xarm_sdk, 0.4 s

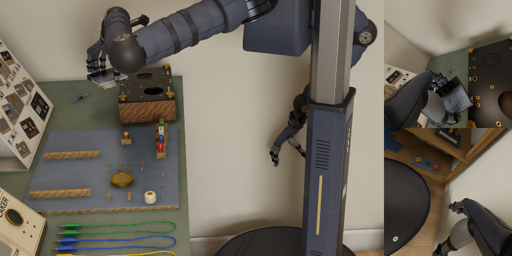R 70 -265 533, -33 -3 -94, 94 7 -33, 96, tips 15 -12 123, 21 106 124, 4 106 125, -13 107 122, -28 104 102. L 533 157 962, 0 1 -100, -88 48 1, 74, tips 16 -4 125, 21 -92 126, 4 -93 125, -13 -93 122, -27 -91 109. Base. Camera -462 1712 1658, 38 -82 -44, -91 -41 -4
right.set_servo_cartesian([69.7, -264.6, 533.2, -160.5, 0.0, 94.6])
right.set_gripper_position(850)
right.move_thumb(15.0, -12.1, 123.1)
right.move_index(21.1, 105.7, 124.2)
right.move_middle(4.0, 106.3, 125.3)
right.move_ring(-12.5, 106.7, 121.6)
right.move_little(-28.1, 104.4, 102.2)
left.set_servo_cartesian([533.0, 156.9, 961.8, 179.6, 0.2, -118.8])
left.set_gripper_position(653)
left.move_thumb(15.7, -3.8, 124.6)
left.move_index(20.9, -92.4, 125.6)
left.move_middle(4.0, -92.7, 125.1)
left.move_ring(-12.7, -93.0, 121.6)
left.move_little(-27.4, -90.7, 108.7)
base.move(0.0, 0.0, 0.0)

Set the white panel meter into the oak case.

right.set_servo_cartesian([69.8, -264.6, 533.1, -160.5, 0.0, 94.6])
right.move_thumb(14.9, -12.0, 123.1)
right.move_index(21.1, 105.6, 124.3)
right.move_ring(-12.6, 106.7, 121.6)
left.set_servo_cartesian([516.8, 148.2, 962.4, 179.8, -0.3, -136.1])
left.set_gripper_position(521)
left.move_thumb(15.8, -33.1, 122.6)
left.move_index(20.6, -78.3, 125.9)
left.move_middle(4.6, -82.3, 124.2)
left.move_ring(-11.8, -88.1, 121.6)
left.move_little(-27.4, -91.4, 108.9)
